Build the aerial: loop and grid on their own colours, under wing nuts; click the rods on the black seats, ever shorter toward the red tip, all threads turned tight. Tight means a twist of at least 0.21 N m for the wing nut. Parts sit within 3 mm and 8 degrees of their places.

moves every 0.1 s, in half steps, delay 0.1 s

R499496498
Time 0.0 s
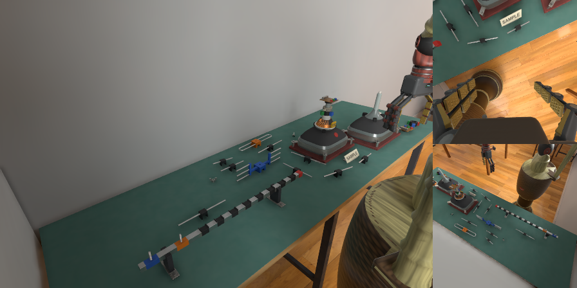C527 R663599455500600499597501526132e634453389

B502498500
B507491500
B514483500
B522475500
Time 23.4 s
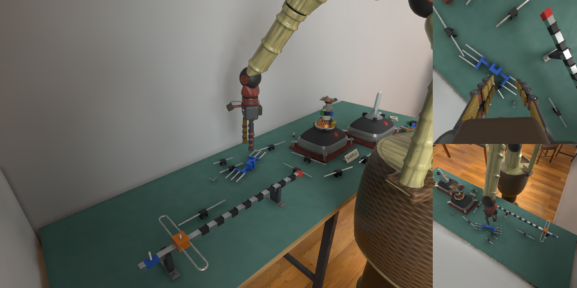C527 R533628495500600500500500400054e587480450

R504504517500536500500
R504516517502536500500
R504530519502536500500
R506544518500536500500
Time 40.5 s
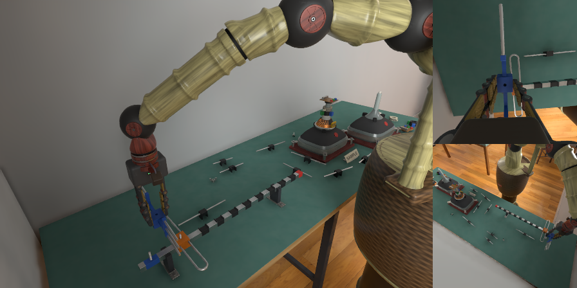C527 R454625384500600500583500556037e548506389

R491508416500492500500
R495512443500494502500
R499506477
hold
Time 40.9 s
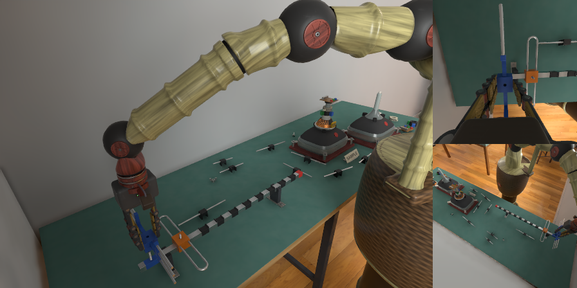C527 R452628371500600501580500560037e547510383

hold
R504494499
hold
hold
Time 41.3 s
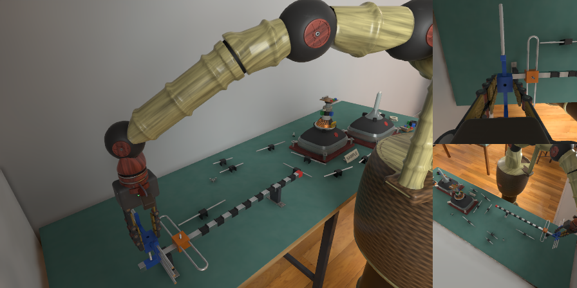C527 R452628372500600500580500560037e547510383

hold
R503496503
R502494509500502500500 B500500502
R503494515 B500500505
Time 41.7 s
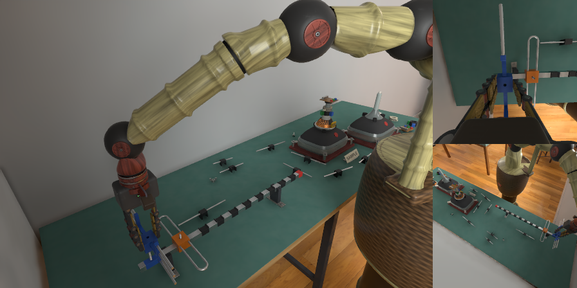C527 R452628372500600500580500559037e547510383

R502496519500502500500 B500500508
R502496525500504500500 B500500510
R502496533500506500500 B500500512
R502494540500506500500 B500500514
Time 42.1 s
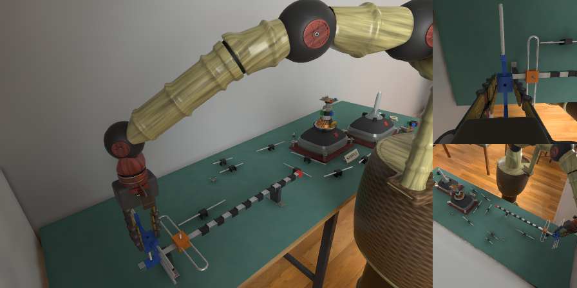C527 R452628372500600500580500559037e546510383

R500496546500506500500 B500500516
R500496550502508501500 B500500518
R500496554502508501500 B500500520
R502494555502508501500 B500500521
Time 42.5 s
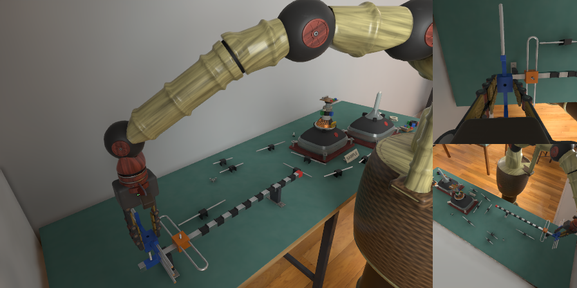C527 R452628372500600500580500559037e546509383

R501496559500508500500 B500500522
R502496562500508500500 B500500523
R500496564500510500500 B500500523
R499496562502510501500 B500500523
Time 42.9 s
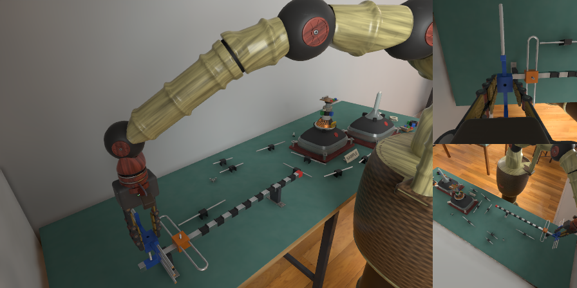C527 R452628372500600500580500560037e546509383

R500496563502510501500 B500500523
R500494561500508500500 B500500523
R500494559500508500500 B500500522
R502494556502508501500 B500500520
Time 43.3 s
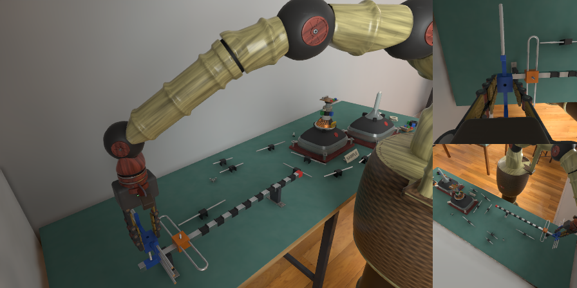C527 R452628372500600500580500560037e546508383

R501496552502508501500 B500500519
R500494549499508502500 B500500518
R502494544500506500500 B500500516
R502494538500504500500 B500500514
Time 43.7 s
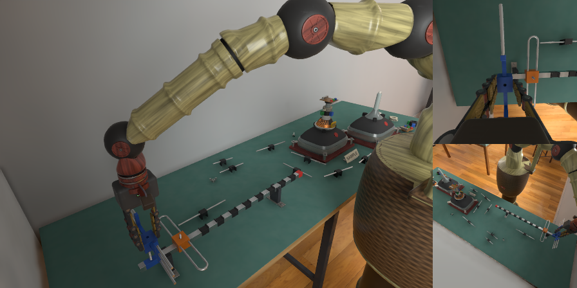C527 R452628372500600500580500560037e546508383

R501496531500504500500 B500500512
R502496524500504500500 B500500510
R502496520500504500500 B500500507
R502494513 B500500505
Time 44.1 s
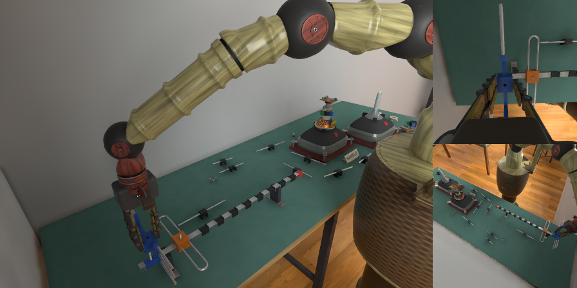C527 R452628372500600500580500560037e545508382

hold
hold
R505496499
hold
hold
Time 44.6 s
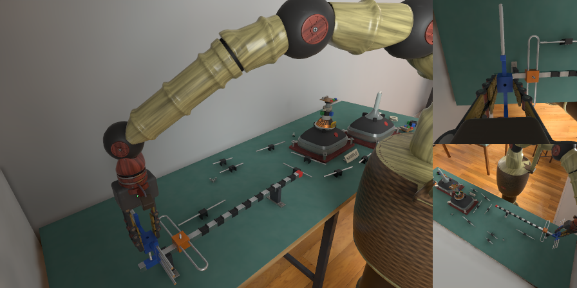C527 R452628372500600500580500560037e545508382

R502504497
R501514494
R502520492
R501518491
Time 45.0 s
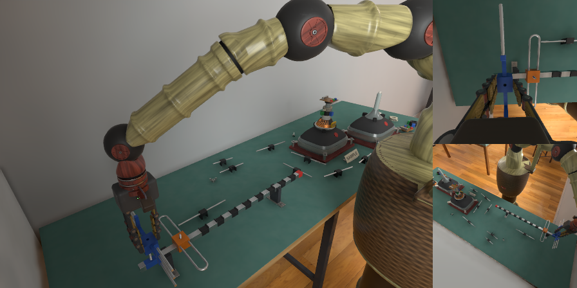C527 R452631371500600500580500560037e545510382

R503516495
R503512499
R504510500
R504510500
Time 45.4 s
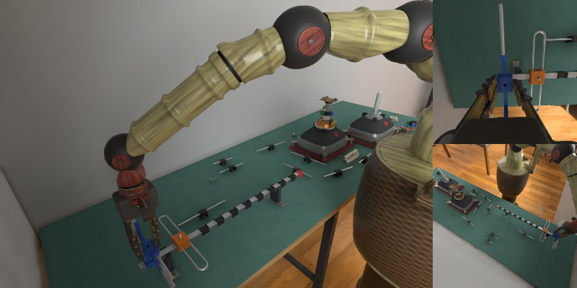C527 R452635370500600500580500560037e544513381

R503512499
R503514499
R503512499
R503510499
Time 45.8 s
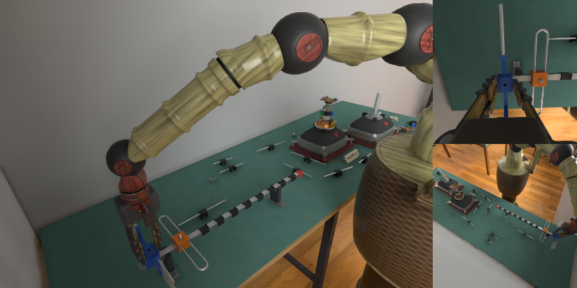C527 R452639370500600500580500560037e543516381

R504510500
R504510500
R504512500
R504510498
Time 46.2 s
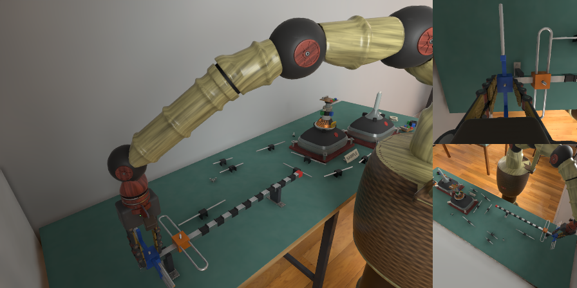C527 R452642370500600500580500560037e542518381

hold
hold
R504496500500500500517
R504494500
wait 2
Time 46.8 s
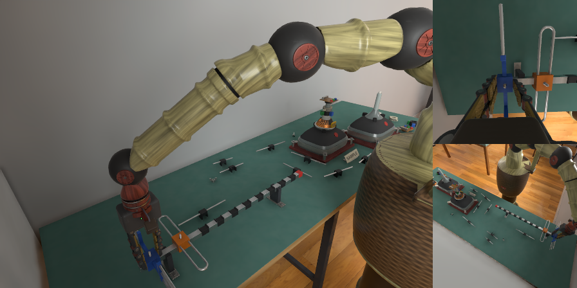C527 R452643370500600500580500560037e542519381

hold
hold
hold
hold
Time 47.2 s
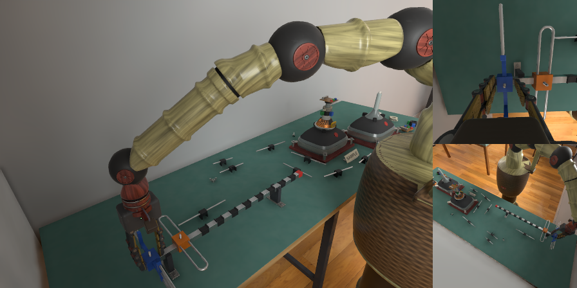C527 R452643370500600500580500560054e542519381

hold
R503486499
R504474500
R506450509499498502500
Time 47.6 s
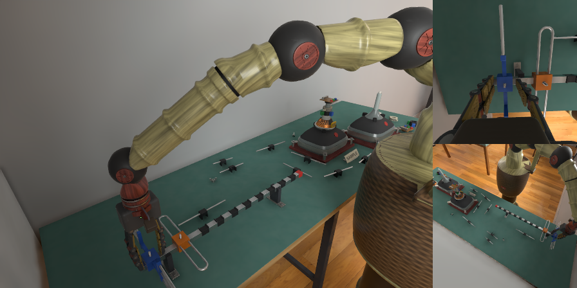C527 R452641370500600500580500560054e543517381

R513434522500494500500
R520434545500488500500
R529452564500482500500
R533472584500478500500
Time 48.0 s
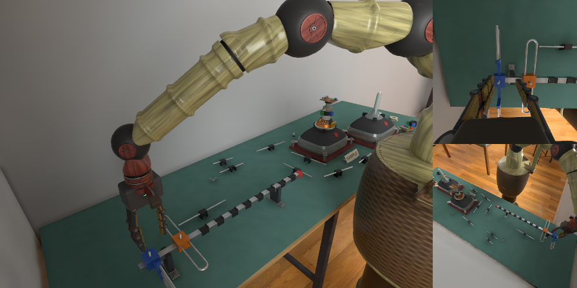C527 R455629379499600500575501567054e547504387

R536488595501476498500
R538498598501474498500
R538496596501474498480
R540496595503474499500
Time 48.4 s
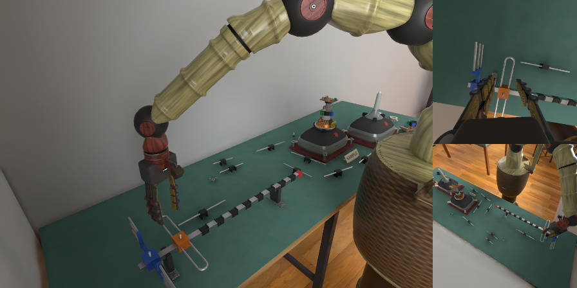C527 R463628401500600499560501580054e550498398

R539494597502474501500
R539496597500474500500
R538496598501474498500
R538496598503476499500
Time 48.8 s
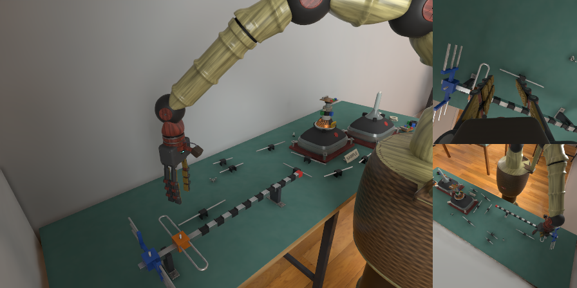C527 R471628422500600499543501590053e554494409

R539498597503476499500
R539504594503474499500
R537516593502474501500
R536530590500476500500
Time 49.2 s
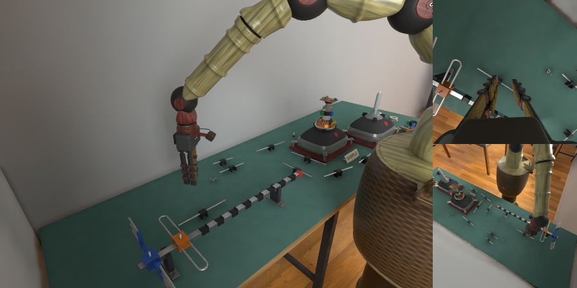C527 R478630443500600499525501597034e558494420

R536540587501478498500
R534546586503478499500
R533548584502478501500
R533548584502478501500
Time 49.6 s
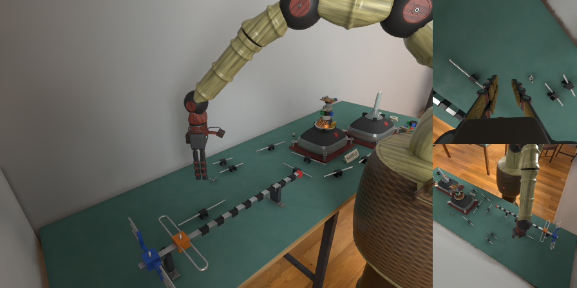C527 R485641463500600499508501600034e558501432

R534548582502478501500
R530544574502480501500
R525536562502484501500
R517522541502488501500
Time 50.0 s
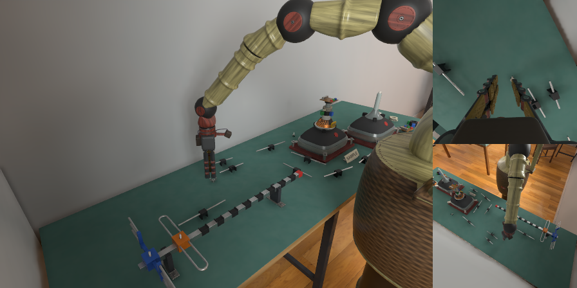C527 R491651479500600499492501600034e560510442

R511508521
R506500506
hold
hold
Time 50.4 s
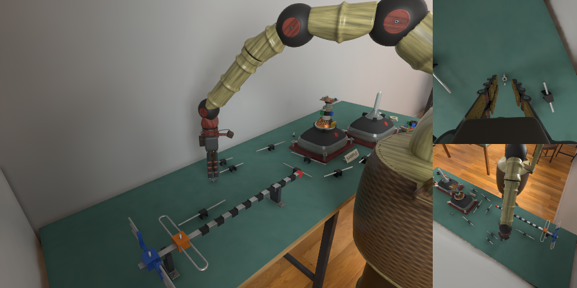C527 R492653482500600499490501599034e560511444

hold
R502504501500496500500
R500516500
R501530498500498500500
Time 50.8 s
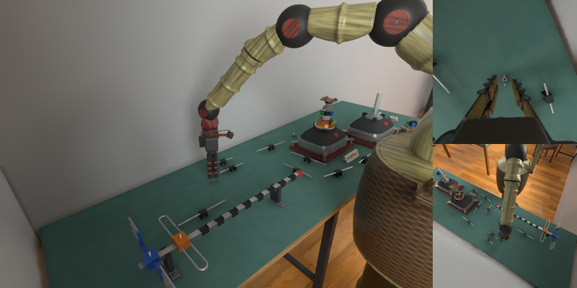C527 R492655482500600499488501599034e559513444

R503536499502498501475
R503530499
R503514499
R503502499
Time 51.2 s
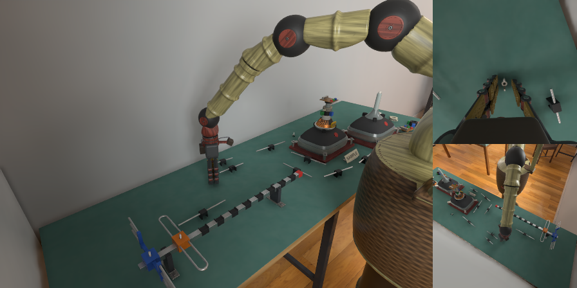C527 R492662482500600500487500599034e558518445

hold
hold
hold
hold
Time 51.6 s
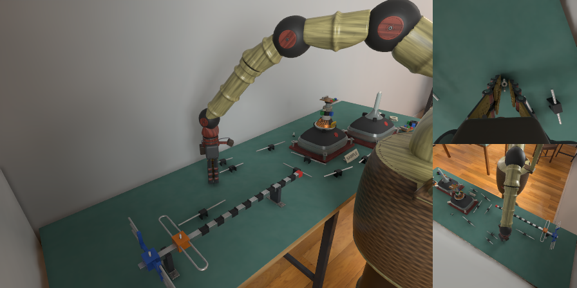C527 R492662482500600500487500599013e558518445

hold
R503486499
R502472497
R498444487
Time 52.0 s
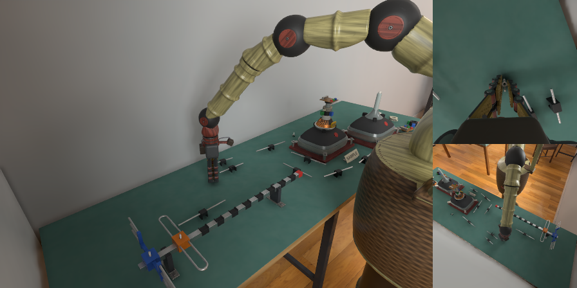C527 R492660482500600500487500599013e559516444

R493420473
R486408454
R480412436
R474418423
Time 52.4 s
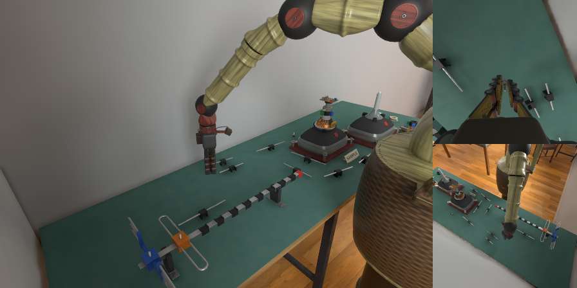C527 R489643473500600501487499599013e560502437

R472426420
R471440414
R469456406
R467476398
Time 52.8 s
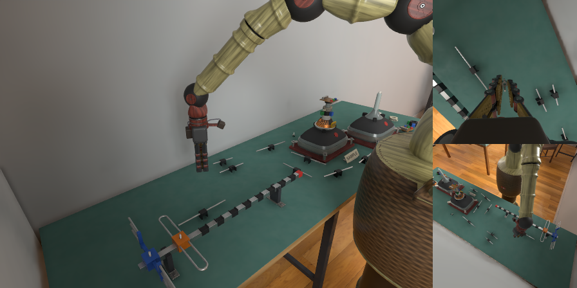C527 R482630454500600501487499599013e559493425

R465490396
R465496396
R465496396497500501500
R465496396
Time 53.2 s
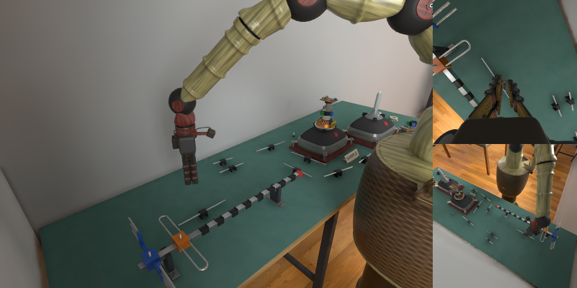C527 R473629431501600501487500599013e555494413

R465496396
R466496395
R466496395
R465494396
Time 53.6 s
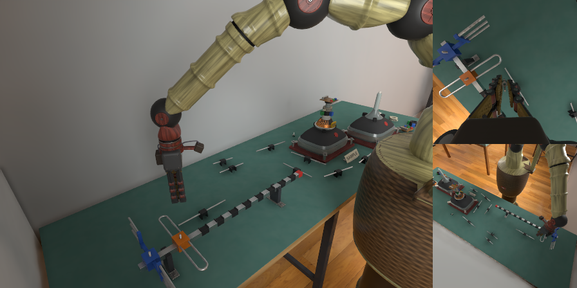C527 R465629408500600500488500599013e551498401

R468496396
R465496396
R467496398
R468502403
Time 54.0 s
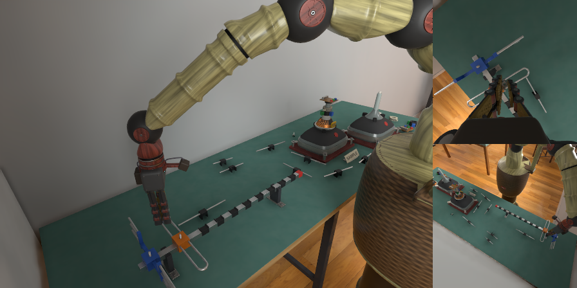C527 R457629385501600501488500599013e547504389

R471506414
R481514439
R491518464
R499512486
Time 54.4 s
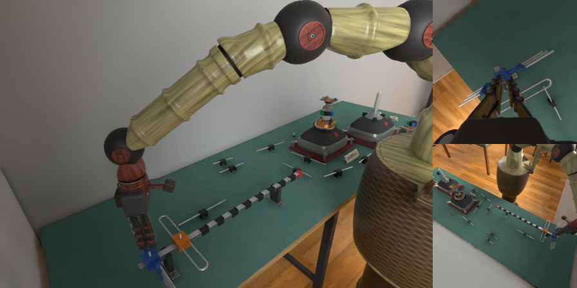C527 R452633371501600500487500599013e544512382

R502504497
hold
hold
hold
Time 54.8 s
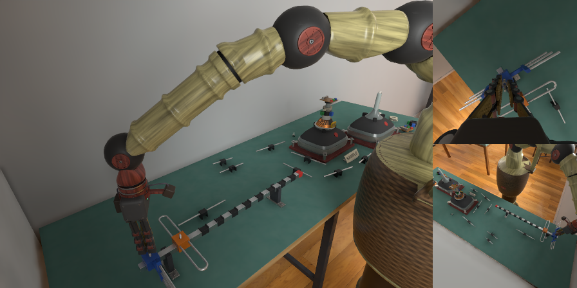C527 R452634370500600500487500599013e544512381

R503504499
R504508500
R504510500
R502506501
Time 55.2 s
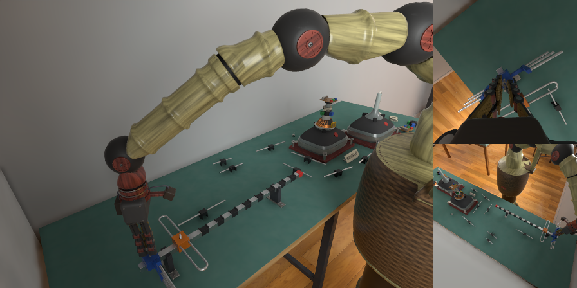C527 R452636370500600500487500599013e543514381

R503506499
R503506499
R504508500
R504508500
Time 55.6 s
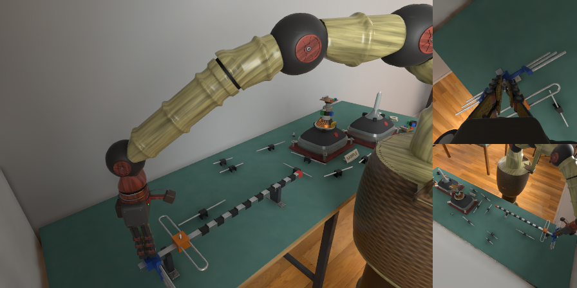C527 R452639370500600500487500599013e543516381

hold
hold
R503504499500540500500
R503504499500582500500
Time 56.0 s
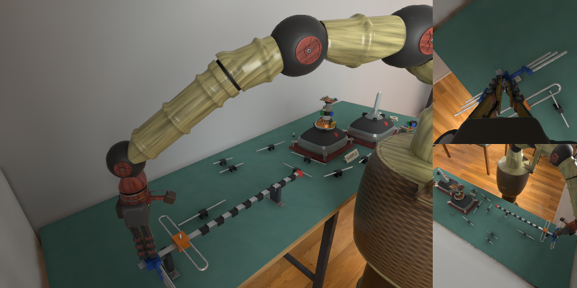C527 R452639370500600500499500600013e543516381

R503504499499596502500
R503504499499598502500
R503504499497598501500
R503504499497598501500
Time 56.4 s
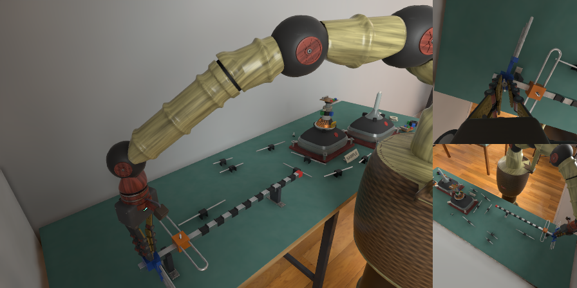C527 R452639370500600500566500575013e543516381

R503502499499598502500
R503502499500598500500
R503502499500598500500
R503502499499598502500
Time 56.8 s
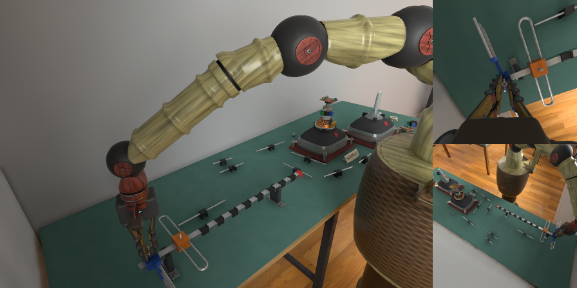C527 R452639370501600500599499512013e543516381

R502502501499598502500
R500502500499598502500
R500502500500598500500
R500502500500598500526
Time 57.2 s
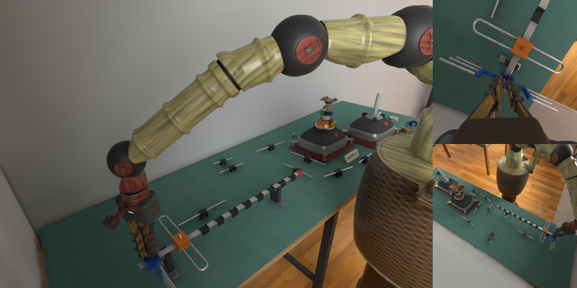C527 R452639370501600500582499442013e543516381

R502502501501598503500
R502502501501592503500
R502502501500558500500
R502502501500522500500
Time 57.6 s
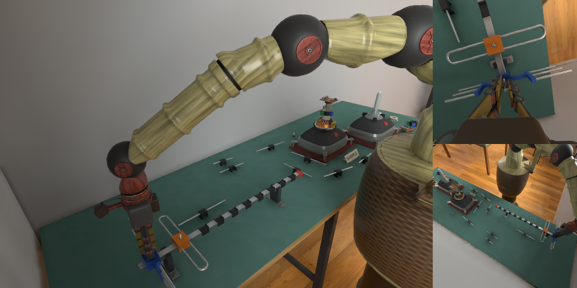C527 R452640370501600500534500406018e542517381

hold
hold
hold
hold
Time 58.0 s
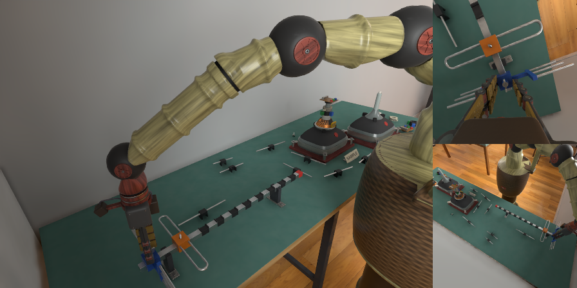C527 R452640370500600500532500405039e543516381

hold
hold
R502496501500454500500
R504496500502408501500
R504496500502392501500
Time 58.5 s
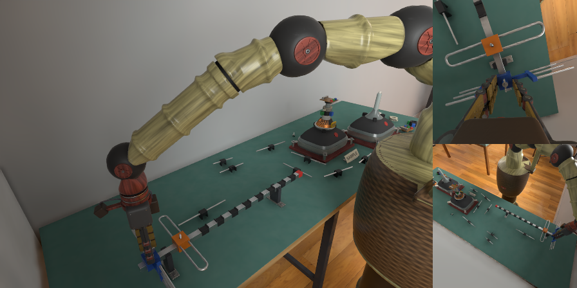C527 R452640370500600500553500415039e543516381

R503494499500390500500
R503494499500390500500
R504496500500390500500
R504496500502390501500
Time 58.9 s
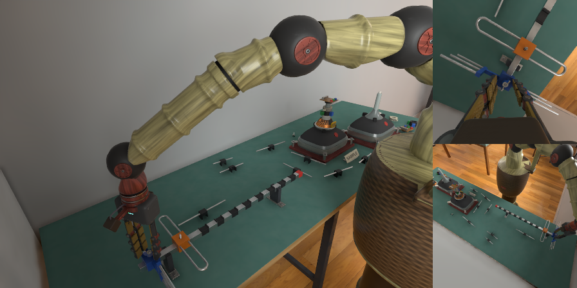C527 R452640370500600500598500483039e543516381

R503496499502390501500
R504496498500390500500
R504496500500392500500
R503496502500392500500
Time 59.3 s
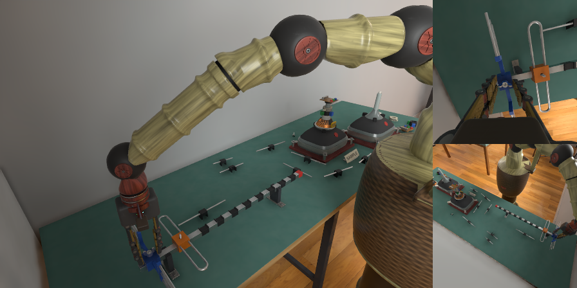C527 R452640370500600500579500561039e543516381

R503494499502390501500
R503496499502390501500
R504496498502390501500
R504496500500390500500
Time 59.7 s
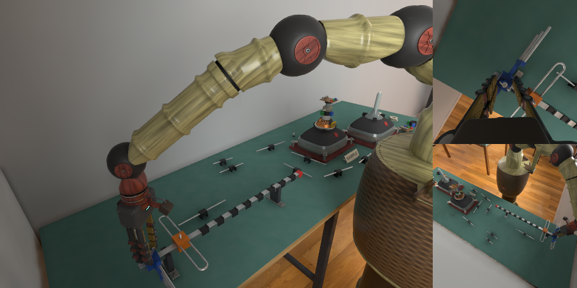C527 R452640370500600500508500600039e543516381

R504496500500390500500
R503496499502392501500
R503496499502392501500
R503494499502390501500
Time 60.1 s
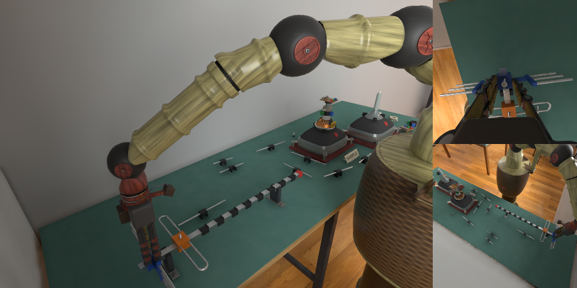C527 R452640370500600500432500573039e543516381

R504496500502390501500
R504496500500390500500
R503496499500390500500
R503496499502392501500
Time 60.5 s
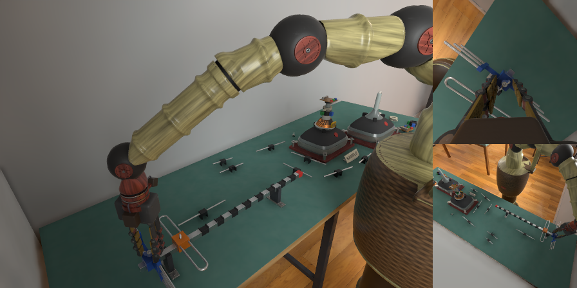C527 R452640370500600500400500498039e543516381

R504494498502392501500
R504494498502390501500
R504496500500390500471
R504496500500390500500
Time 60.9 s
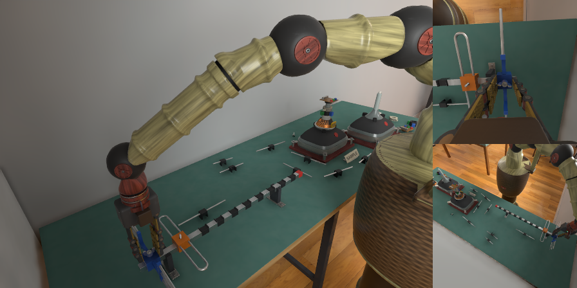C527 R452640370500600500434500425039e543516381

R503496502502398501500
R503494499502436501500
R504496498500478500500
hold
